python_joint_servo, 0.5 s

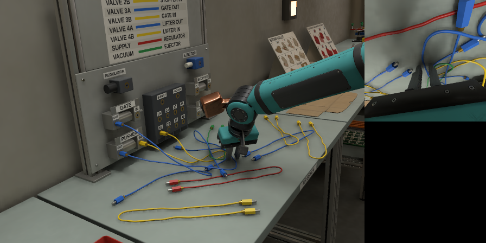R joints -26 -2 115 -24 44 49, 663 226 17, 49 -7 -87, 15 99 0, 18. Camera -236 702 472, 90 -31 -31, -35 -93 -7
arm.servo_j([-0.458, -0.036, 2.008, -0.418, 0.772, 0.847])
arm.gripper.move(0.018)

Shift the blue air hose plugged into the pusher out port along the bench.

arm.servo_j([-0.459, -0.038, 2.014, -0.428, 0.764, 0.857])
arm.gripper.move(0.000)
